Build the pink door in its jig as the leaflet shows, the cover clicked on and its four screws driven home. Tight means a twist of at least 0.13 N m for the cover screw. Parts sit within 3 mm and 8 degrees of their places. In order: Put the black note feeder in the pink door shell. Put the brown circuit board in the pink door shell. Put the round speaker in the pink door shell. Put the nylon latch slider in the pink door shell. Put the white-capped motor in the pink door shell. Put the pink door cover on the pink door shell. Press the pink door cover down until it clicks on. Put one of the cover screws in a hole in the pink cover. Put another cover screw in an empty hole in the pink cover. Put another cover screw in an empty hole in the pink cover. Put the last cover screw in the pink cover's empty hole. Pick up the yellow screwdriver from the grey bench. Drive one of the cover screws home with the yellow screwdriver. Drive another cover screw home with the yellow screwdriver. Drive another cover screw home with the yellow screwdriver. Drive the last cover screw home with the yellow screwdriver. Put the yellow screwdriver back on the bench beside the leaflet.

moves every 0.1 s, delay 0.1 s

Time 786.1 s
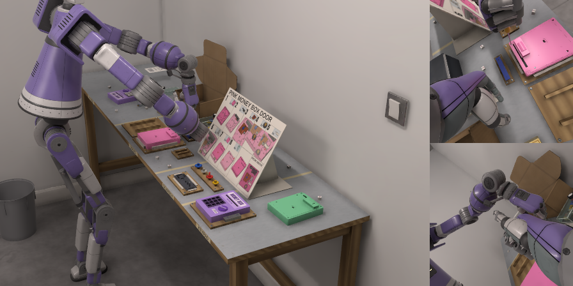C526 R444739828405494530530489595000t567594580i523544559m505542550r488541547e438697765 L463759870468582547454443568018t515476624i515430625m507457574r490460566e405688894

R497507499
R498505502500506500500
R500504505500514501500
R502504507500521502500
R503504510500527502500
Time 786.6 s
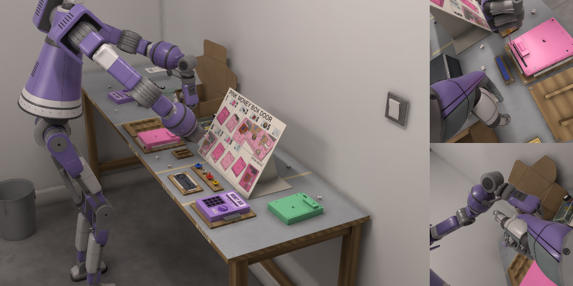C526 R444741830409495542542488590000t567594580i523544559m505542550r488541547e434697758 L463759870468582547454443568018t515476624i515430625m507457574r490460566e405688894

R504504511500532502500
R506504512501535502500
R508504512501538503500e474503474
R511504511501539503500
R512504509501539503500
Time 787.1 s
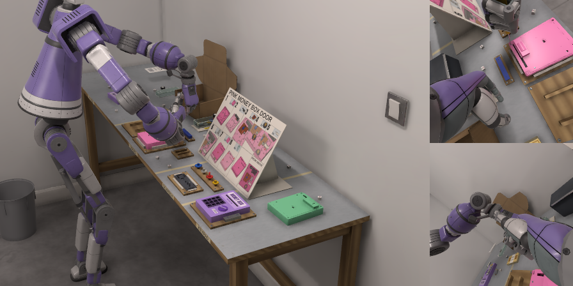C526 R449741838449495586585487551000t567594580i523544559m505542550r488541547e422697744 L463759870468582547454443568018t515476624i515430625m507457574r490460566e405688894

R514504507501540502500
R515504506501540502500
R515504504501539502500
R515504501502539502500
R516504499502540502500e451541531
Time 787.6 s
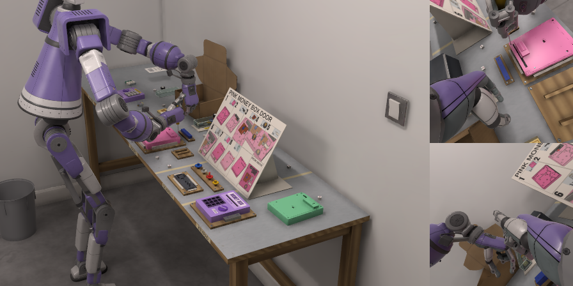C526 R459741842508495600599487492000t567594580i523544559m505542550r488541547e406708742 L463759870468582547454443568018t515476624i515430625m507457574r490460566e405688894

R516504496502540502500e456539541
R516504495502542501500e459537553
R515504492502542501500e465533561
R513504490502542501500e476526566
R512504489502540501500e492518563
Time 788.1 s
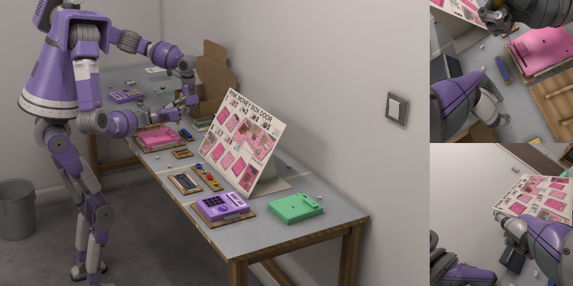C526 R470741838572494569568487428000t567594580i523544559m505542550r488541547e384727764 L463759870468582547454443568018t515476624i515430625m507457574r490460566e405688894

R510503489502536500500e504511556
R505498491502523500500e503505536
R500494496502507499500e496501510
R496491502502488499500
R493494509501472499500
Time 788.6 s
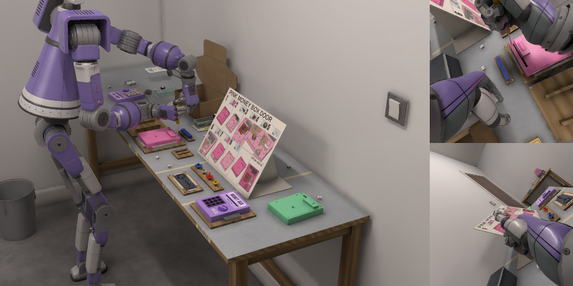C526 R475739833595494531530489405000t567594580i523544559m505542550r488541547e381731781 L463759870468582547454443568018t515476624i515430625m507457574r490460566e405688894

R487497512501456499500
R482499514500445499500
R477500511500440500500e549451419
R476500507500441500500e563443437
R477501501499443500500e568441459
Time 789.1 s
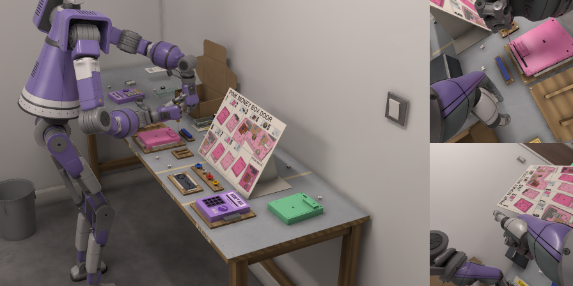C526 R464737841538492592591489461000t567594580i523544559m505542550r488541547e399713745 L463759870468582547454443568018t515476624i515430625m507457574r490460566e405688894

R479502497498446500500
R481501491498446500500
R481501487499445500500
R484502484498446500500
R486502483498448501500
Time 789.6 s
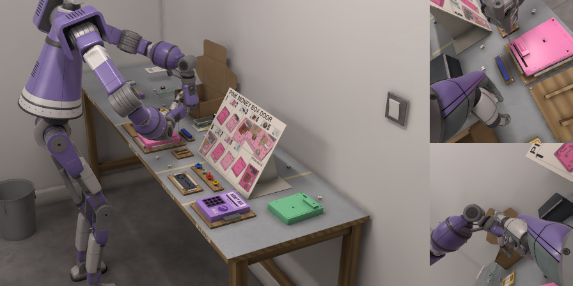C526 R450738838446493584584487553000t567594580i523544559m505542550r488541547e426695746 L463759870468582547454443568018t515476624i515430625m507457574r490460566e405688894

R491501483498455501500
R494500486498465500500
R497501490499475499500
R498503494500483500500
R499503497500490500500
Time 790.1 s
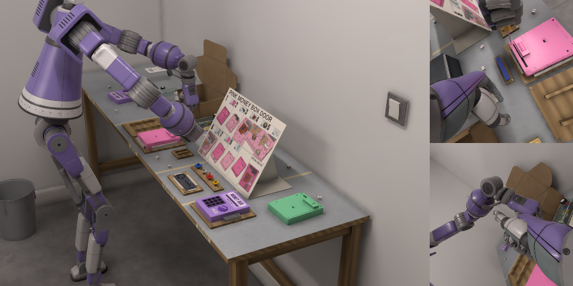C526 R444739829407494535536489593000t567594580i523544559m505542550r488541547e437697763 L463759870468582547454443568018t515476624i515430625m507457574r490460566e405688894

hold
hold
R500502500
R500504500
R499506499
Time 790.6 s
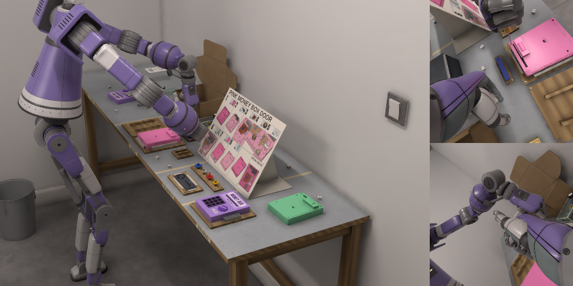C526 R444740828405494530530490595000t567594580i523544559m505542550r488541547e437698765 L463759870468582547454443568018t515476624i515430625m507457574r490460566e405688894

R498506499500501500500
R498504502500506500500
R500504505500513500500
R502504507500521501500
R503504509500527502500
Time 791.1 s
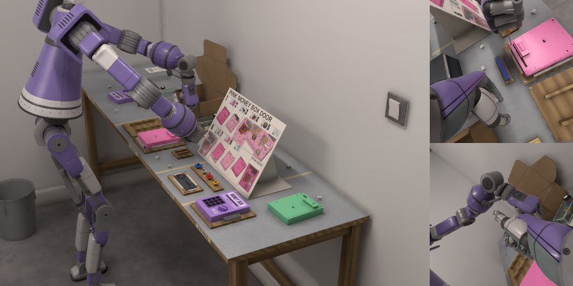C526 R444741830409496542542488590000t567594580i523544559m505542550r488541547e434698758 L463759870468582547454443568018t515476624i515430625m507457574r490460566e405688894

R504504511500532502500
R506504512501536502500
R509503512501538503500e473503474
R511504511501539503500
R513504509501539503500
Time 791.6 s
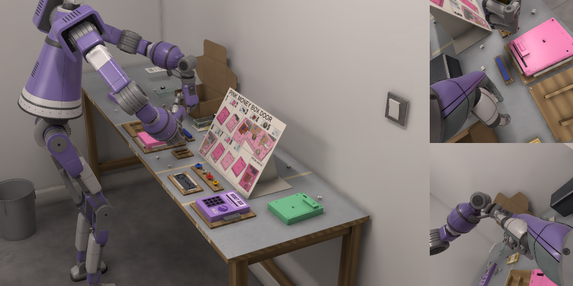C526 R449741838448496586585487551000t567594580i523544559m505542550r488541547e421698744 L463759870468582547454443568018t515476624i515430625m507457574r490460566e405688894

R514504508501540503500
R514504506501540503500
R515504504502540502500
R516504500502539502500e449539521
R516504498502539502500
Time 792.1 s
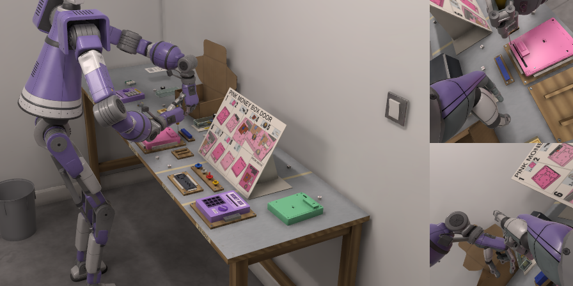C526 R459741842509495599599487490000t567594580i523544559m505542550r488541547e403709743 L463759870468582547454443568018t515476624i515430625m507457574r490460566e405688894

R516504497502540502500
R516505495502542501500
R514505492502542501500
R514504490502542501500e479524567
R513504488502540500500e500515560
